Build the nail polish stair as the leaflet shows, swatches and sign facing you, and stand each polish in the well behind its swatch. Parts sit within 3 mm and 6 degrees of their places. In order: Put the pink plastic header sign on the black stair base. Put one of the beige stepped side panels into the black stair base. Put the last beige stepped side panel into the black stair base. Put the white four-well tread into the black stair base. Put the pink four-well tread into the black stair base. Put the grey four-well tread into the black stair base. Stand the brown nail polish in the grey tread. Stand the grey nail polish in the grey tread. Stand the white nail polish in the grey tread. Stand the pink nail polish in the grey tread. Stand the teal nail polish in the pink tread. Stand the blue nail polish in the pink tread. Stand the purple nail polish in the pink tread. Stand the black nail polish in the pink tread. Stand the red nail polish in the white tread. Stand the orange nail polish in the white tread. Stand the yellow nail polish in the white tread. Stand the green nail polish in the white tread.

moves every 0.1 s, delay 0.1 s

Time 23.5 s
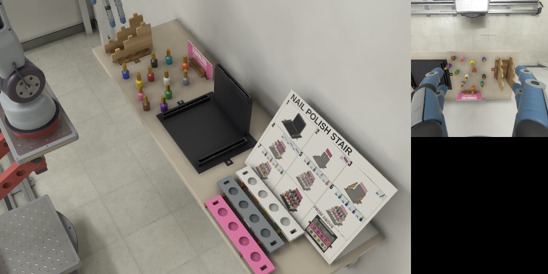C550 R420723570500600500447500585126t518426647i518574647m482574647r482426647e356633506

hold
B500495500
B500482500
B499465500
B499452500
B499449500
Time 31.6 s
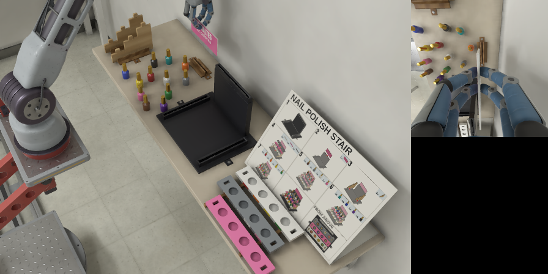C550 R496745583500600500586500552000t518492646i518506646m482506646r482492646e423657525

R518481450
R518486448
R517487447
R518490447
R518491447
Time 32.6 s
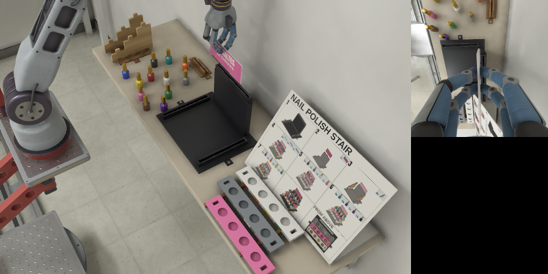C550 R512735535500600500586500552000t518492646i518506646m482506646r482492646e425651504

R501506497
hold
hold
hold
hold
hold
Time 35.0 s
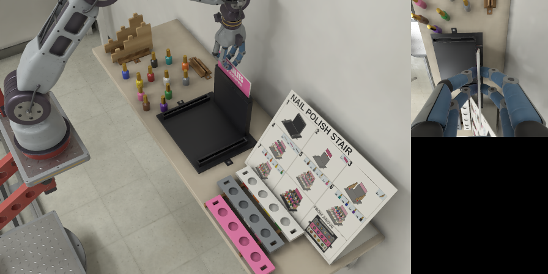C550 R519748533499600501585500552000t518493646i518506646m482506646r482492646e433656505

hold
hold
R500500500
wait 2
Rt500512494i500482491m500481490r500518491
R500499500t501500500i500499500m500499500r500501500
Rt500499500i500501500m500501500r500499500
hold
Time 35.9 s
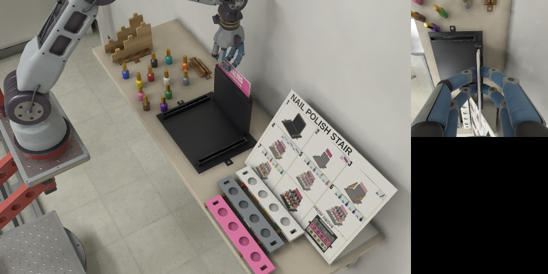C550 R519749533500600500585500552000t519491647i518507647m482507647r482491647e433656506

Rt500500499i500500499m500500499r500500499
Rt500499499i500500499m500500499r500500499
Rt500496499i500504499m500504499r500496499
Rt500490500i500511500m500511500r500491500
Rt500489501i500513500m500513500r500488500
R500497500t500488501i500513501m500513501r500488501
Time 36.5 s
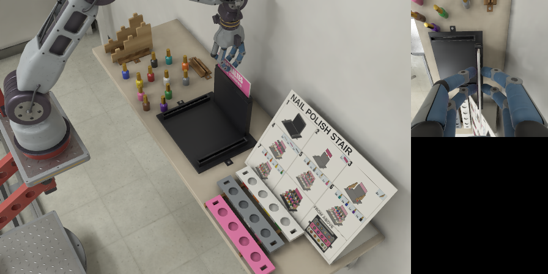C550 R519749533500600500585500552015t519483646i518514646m482514646r482485646e433656506

R500492500i500509500m500509500r500491500
R498484502500499500500t500496500r500495500
R494476505500497501500m500503500
R486475513500493500500
R475485524500487500500
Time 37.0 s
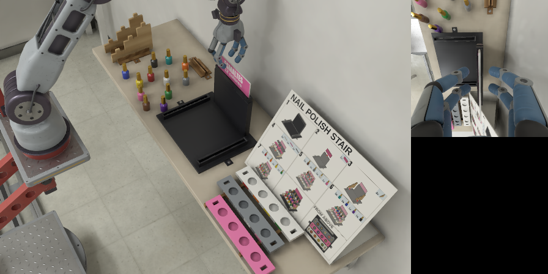C550 R517741534500600500584500554035t519474647i518525646m482526647r482474646e429654506

R466496534500483500500
R463503537500481501500
R462505536500480500500
R462507536500480500500
R462508536501481500500
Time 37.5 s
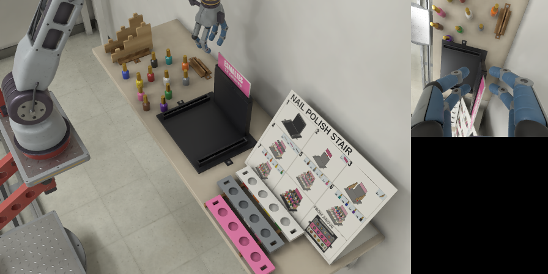C550 R500741551501600500563500577036t519474646i518526646m482526647r482474646e418648511

R463510536501481501500
R463509535500480501500
R463510536500480501500
R463510536500481500500
R463511536501481500500
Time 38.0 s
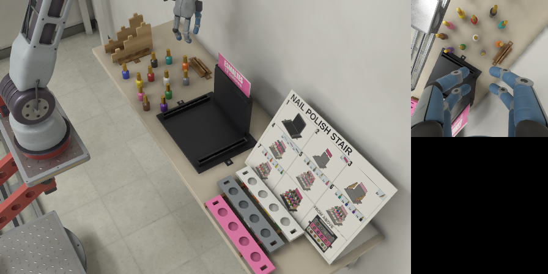C550 R481745570500600500534500594036t519474646i518526646m482526647r482474646e411647517

R463510536501480500500
R463511535500480501500
R463511536500481500500
R463512536500481500500
R463512535500481501500
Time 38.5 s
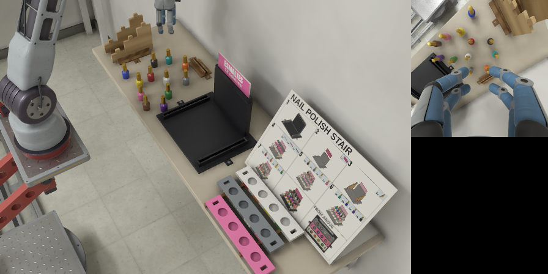C550 R463751588501600500500500600036t519474646i518526646m482526647r482474646e405647525

R464513535500480501500
R464513535501480500500
R463513536501481500500
R465515535501481501500
R467515533500482501500
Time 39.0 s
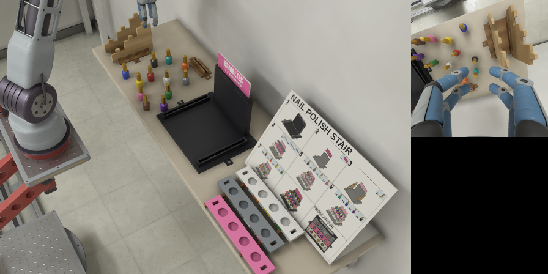C550 R444757606500600500467500594036t519474646i518526646m482526647r482474646e400651536

R472515527500485500500
R480515519500491500500
R489513511501496500500
R495509505
R498504501
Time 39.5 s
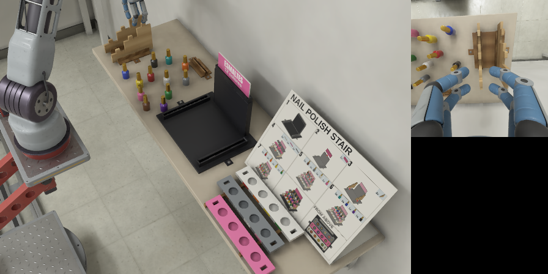C550 R434765617500600500450500587036t519474646i518526646m482526647r482474646e398655543

hold
hold
hold
R504504502500499500500t500501500i500499500m500498500r500501500
R508509504t500505500i500496500m500495500r500504500
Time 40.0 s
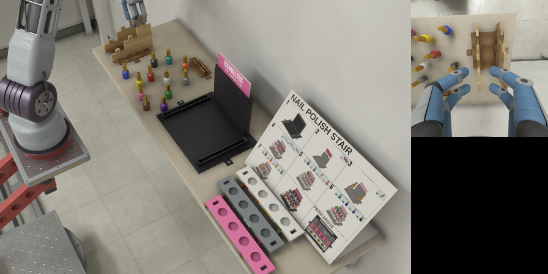C550 R434766617500600500450500586036t519474646i518526646m482526647r482474646e398655543

R514519507m500495500
R517525509500499500500t500505500i500496500m500495500r500504500
R513528507t500505500i500496500m500495500r500504500
R505524503t500505500i500496500m500495500r500504500
R500515500t500505500i500496500m500495500r500504500
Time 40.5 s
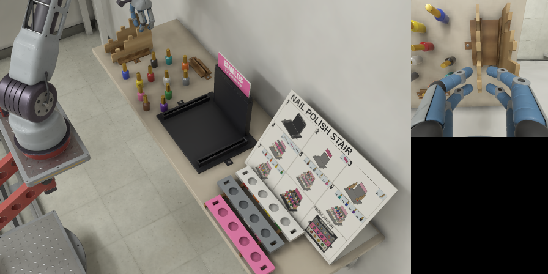C550 R440777620500600500448500586021t519482646i518520646m482518647r482480646e403662550

R500508500t500505500i500496500m500495500r500504500
R500502500t500505500i500496500m500495500r500504500
Rt500505500i500496500m500495500r500504500
Rt500505500i500496500m500495500r500504500
Rt500505500i500496500m500495500r500504500
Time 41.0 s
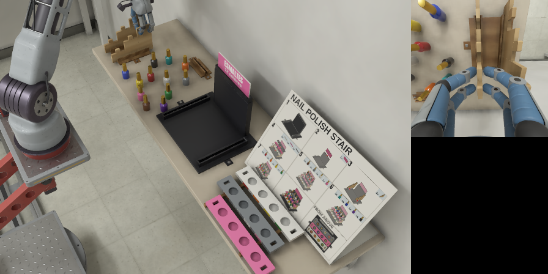C550 R440779620500600500448500586008t519490647i518514646m482512647r482486646e404663551

Rt500499500i500496500m500499500r500504500
Ri500496500r500504500
Rt500499499i500495500r500504500
Rt500502500i500499500m500497499r500501500
Rt500511496i500487494m500484493r500513494
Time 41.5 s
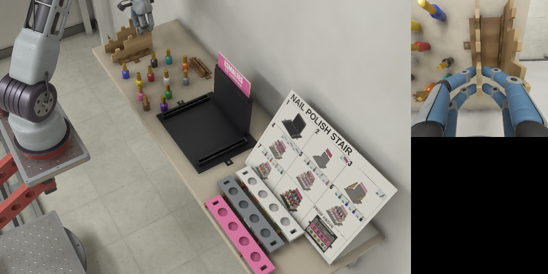C550 R440779620500600500448500586006t519489647i518510647m482511647r482489647e404663550

Rt500520491i500475486m500472485r500525486
Rt500525485i500467478m500465477r500533478
Rt500524486m500466478r500532479
Rr500531480
Rt500523487i500468480r500531481
hold
R500497500
R500491500
R501481499
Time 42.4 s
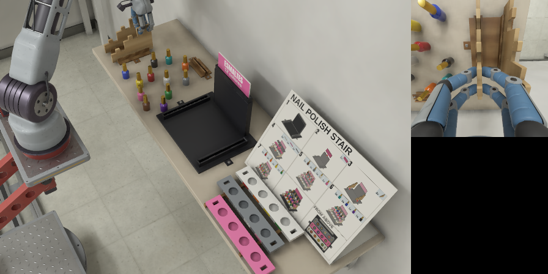C550 R440778620500600500448500586002t519492646i518509646m482509646r482491645e403662550

R502470497
R508463488
R516463475
R524470463
R527479456
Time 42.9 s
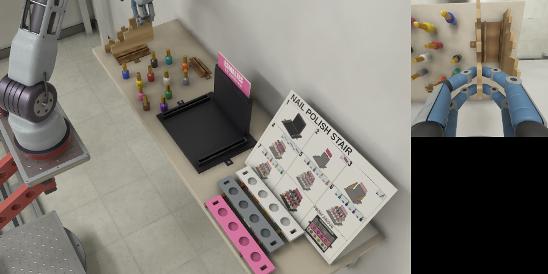C550 R444763613500600500448500586002t519492646i518509646m482509646r482491645e402654539

R529485453
R530489452
R531493453
R531496452
R531497452
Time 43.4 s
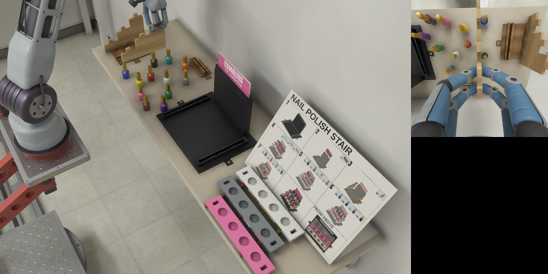C550 R459757589500600501448499586002t519492646i518509646m482509646r482491645e405647525

R531498452
R531500452
R530501452
R530501452
R531502452
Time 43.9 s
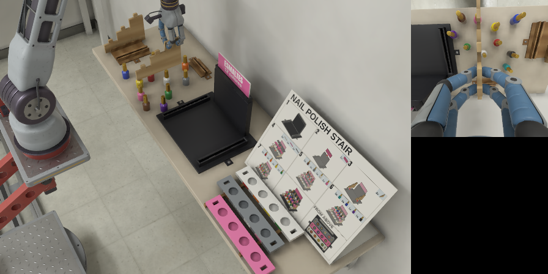C550 R474756565500600501448499586002t519492646i518509646m482509646r482491645e410645514

R531502452
R531503452
R531503452
R531504452
R530504452
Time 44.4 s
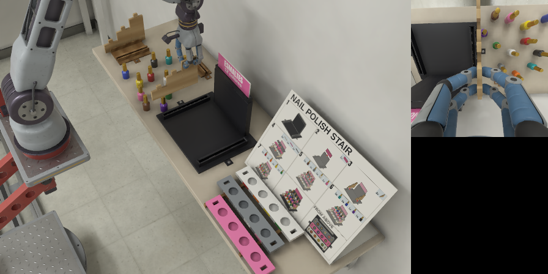C550 R490758540500600501448499586002t519492646i518509646m482509646r482491645e417646506

R530503452
R531503452
R531505453
R531506453
R530506452
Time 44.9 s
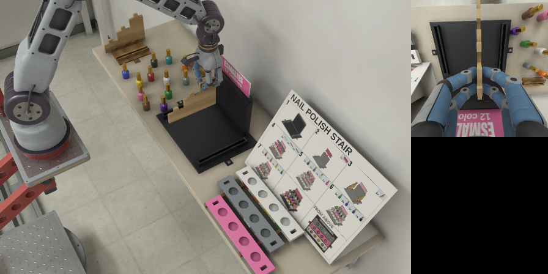C550 R505760516500600500448500586002t519492646i518509646m482509646r482491645e426650497

R530506453
R528508456
R523510465
R516512476
R509511487
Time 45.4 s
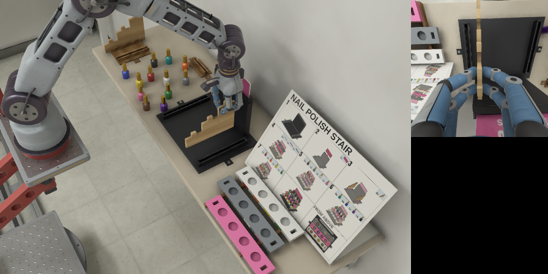C550 R518764495500600500448500586002t519492646i518509646m482509646r482491645e436656489

R503508495
hold
R500501500
R500500500t500523486i500468479m500467479
hold
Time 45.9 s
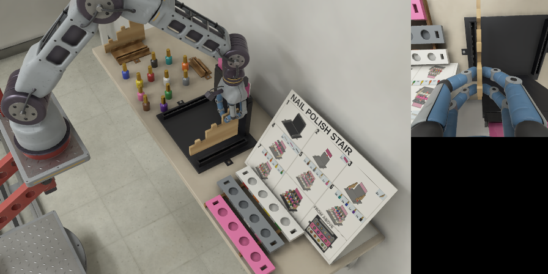C550 R520767492500600500448500586002t519492646i518509646m482509646r482491645e437657489

hold
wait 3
R508502500500500501500
R516505500499499502500
R521508499499499503500
R519507499499499503500
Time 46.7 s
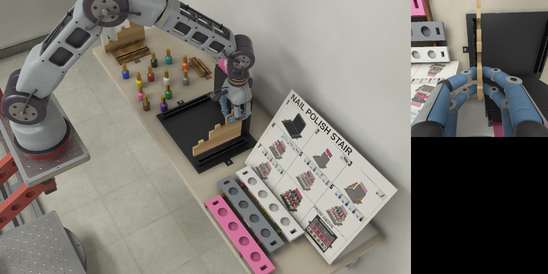C550 R525769492498600499448500585002t519492646i518509646m482509646r482491645e442662489

R513509500
R506511501499500501500
R501512500
R500512500
R501509501
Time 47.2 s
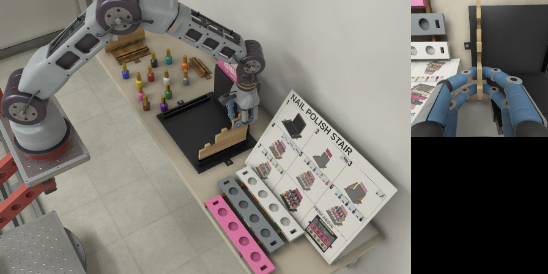C550 R528774492496600498448499585002t519492646i518509646m482509646r482491645e447667489

R503505502
R503504502
R501505501501500500500
R498507499502500498500
R495507497503500497500
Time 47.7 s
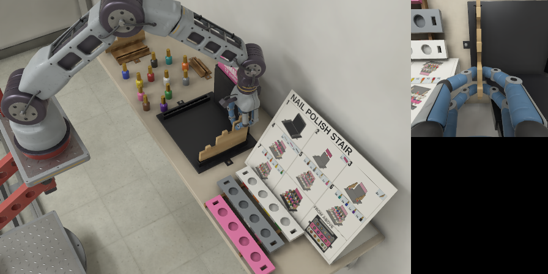C550 R529777493496600499448499585001t519492646i518509646m482509646r482491645e448668489

R495505497502500497500
R498503498r500530482
R499501499501500499500
hold
hold
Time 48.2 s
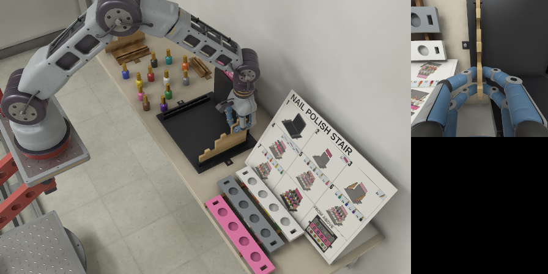C550 R527779492499600502447498585001t519492646i518509646m482509646r482491645e447666488

hold
Rt499518491i500474486m500474486r500524488
R500499501t500506497i500491496m500491496r500509496
Rt500499500i500500501m500500501r500500501
Ri500501500m500501500r500499500
hold
Rt500500499i500500499m500500499r500500499
Rt500498499i500502499m500502499r500498499
Rt500493500i500507500m500508500r500493500
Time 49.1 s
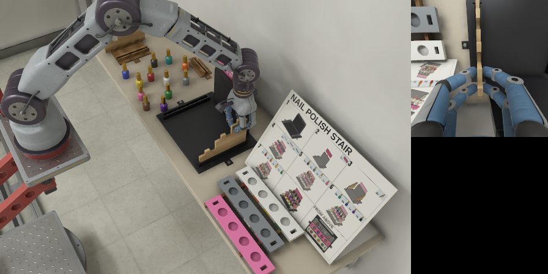C550 R527779492499600502447498585007t519489646i518512646m482511647r482489646e447666488

Rt500488500i500511500m500512499r500488500
R500499500t500488501i500512501m500513500r500487501
R500494500i500509500
R500487500t500496500i500505500
R499474501t500498500
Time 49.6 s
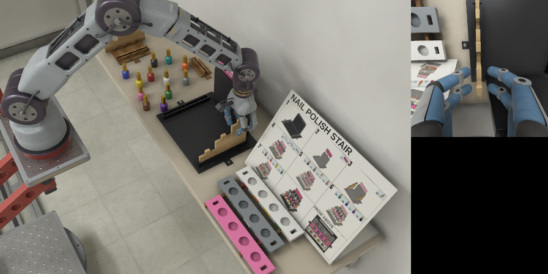C550 R527777492499600502447498585033t519475646i518525646m482525646r482475646e446665488

R495466506
R484468521
R473479536
R466488546
R464492547
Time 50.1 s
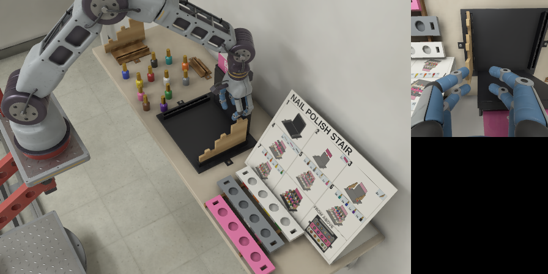C550 R520764502499600502447498585036t519474646i518526646m482526646r482474647e435656493

R464494548
R464495547
R464497548500501500500
R464497547
R464497548
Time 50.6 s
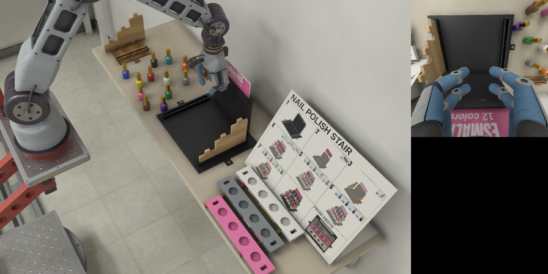C550 R502762526500600501448499585036t519474646i518526646m482526646r482474647e423649503

R464498547500500501500
R464499547
R464499547
R464499548
R464499548500500500500
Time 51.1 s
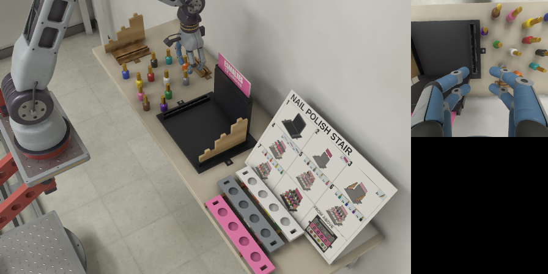C550 R484761551499600501448499586036t519474646i518526646m482526646r482474647e414646512

R465499547
R465499547
R464500548
R464500548
R464500548
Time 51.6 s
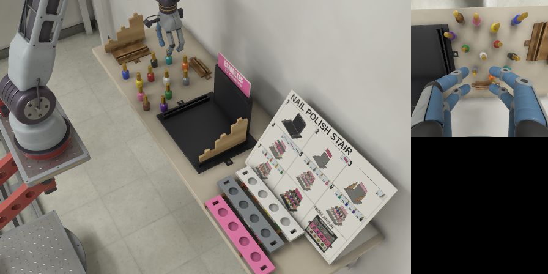C550 R466760575500600500448500586036t519474646i518526646m482526646r482474647e407647521

R464500547
R464500547
R465501547500501500500
R465501548
R464502548
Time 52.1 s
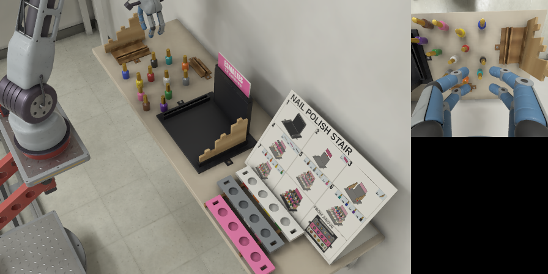C550 R448760599500600500449500586036t519474646i518526646m482526646r482474647e401650533

R464502547
R464503547
R466504546
R468506542
R476508533
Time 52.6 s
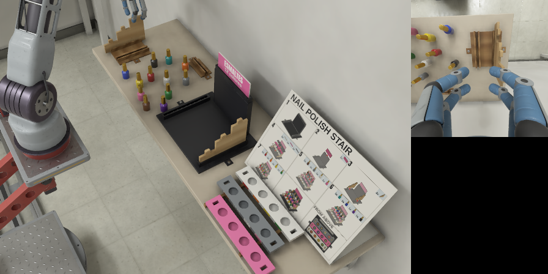C550 R431762623500600500449500586036t519474646i518526646m482526646r482474647e396657547

R483509522
R492508511
R497505504
R500502500
hold
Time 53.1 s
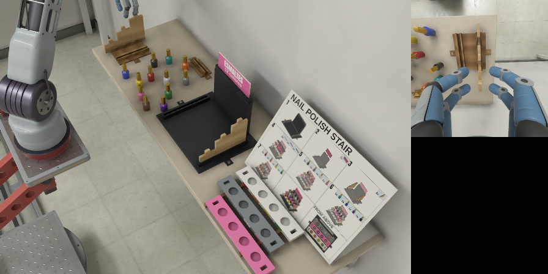C550 R425765631500600500449500586036t519474646i518526646m482526646r482474647e395660552

hold
hold
R504504502t500503500i500497500m500497500r500503500
R508509505t500504500i500495500m500496500r500505500
R514518510500499500500t500504500m500496500
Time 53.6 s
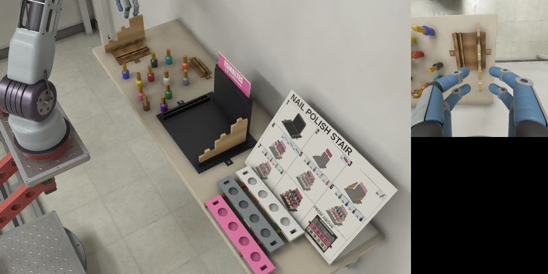C550 R426767632500600500449500586031t519476646i518524646m482524646r482476647e396661553

R517525512t500504500i500496500m500496500r500505500
R513528509t500504500i500496500m500496500r500505500
R506524504t500504500i500496500m500496500r500505500
R501515500t500504500i500496500m500496500r500505500
R500509499t500504500i500496500m500496500r500505500
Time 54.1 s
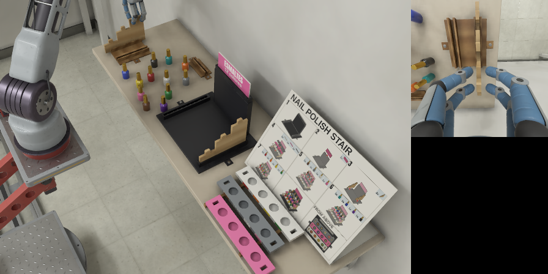C550 R431778635500600500448500586019t519483646i518518646m482518646r482483647e400669559

Rt500504500i500496500m500496500r500505500
Rt500504500i500496500m500496500r500505500
Rt500504500i500496500m500496500r500505500
Rt500504500i500495500m500496500r500505500
Rt500504500i500495500m500496500r500505500
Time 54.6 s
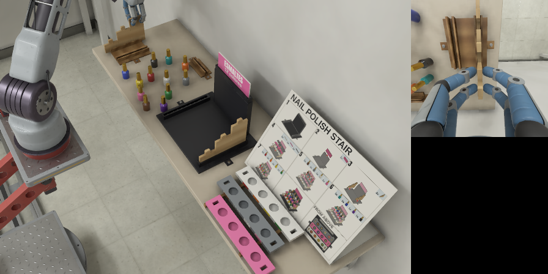C550 R431779635500600500448500586007t519489646i518512647m482513646r482490647e400669559

Rt500504500i500499500m500495500r500501500
Rt500503499i500494498m500495498r500507497
Rt500512494i500480491m500482491r500520490
Rt500520488i500469481m500470482r500532480
Rt500523486i500466478m500467479r500534477
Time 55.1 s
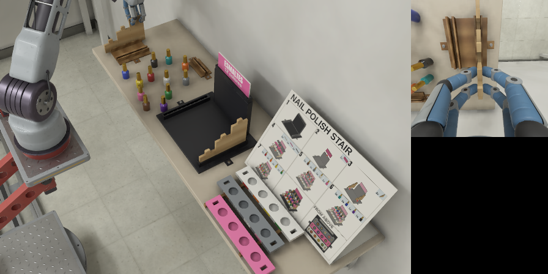C550 R431779635500600500448500586002t519492646i518510646m482510646r482492646e400669559

Rt500522487i500467479m500468480r500533478
hold
Rt500521488
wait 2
R500494500
R501488500
R503477496
R507471489
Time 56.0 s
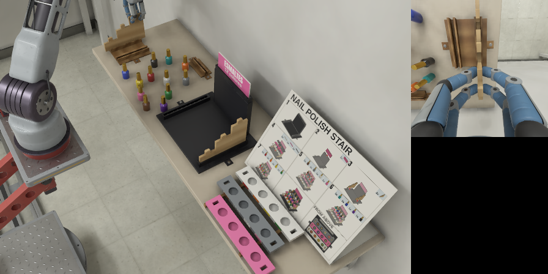C550 R431775635500600500448500586002t519492646i518510646m482510646r482493646e399667557

R515469476
R524474464
R529478457
R529480455
R529483455499500500500
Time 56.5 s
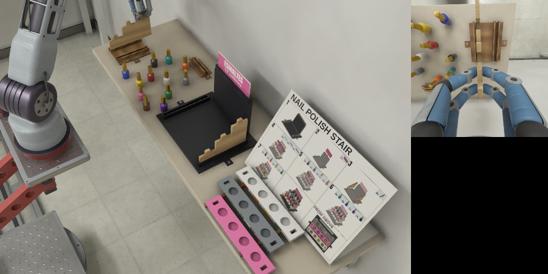C550 R442762617500600501448499586002t519492646i518510646m482510646r482493646e401656543

R529484454
R530486454
R530486454
R530487455
R530487454
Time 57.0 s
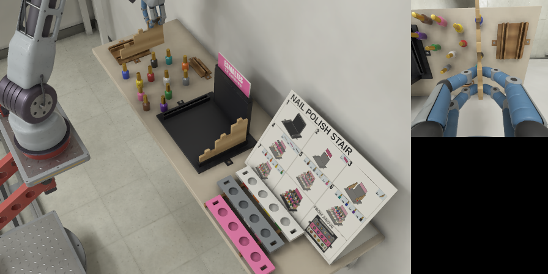C550 R457754594500600501448499586002t519492646i518510646m482510646r482493646e404648528

R530488454
R530489454
R530491454
R530493453
R530497453
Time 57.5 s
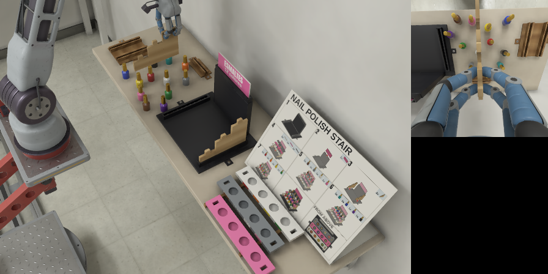C550 R472750570500600501448499586002t519492646i518510646m482510646r482493646e407645516

R530502453
R530510454
R528518457
R522528466
R515535476
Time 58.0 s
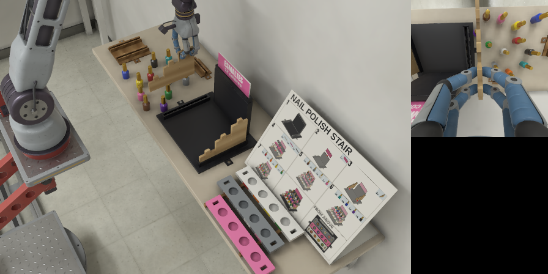C550 R486756548500600500448500586002t519492646i518510646m482510646r482493646e414646509

R508533487
R504525495i500467479r500532480
R501515499
R500507500
R499502500
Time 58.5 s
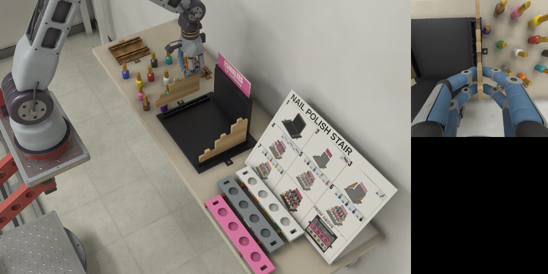C550 R488767545500600500448500586002t519492646i518510646m482510646r482492646e419649510

hold
hold
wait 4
R508502500500500501500
R516505499499500502500
R522507499499500503500
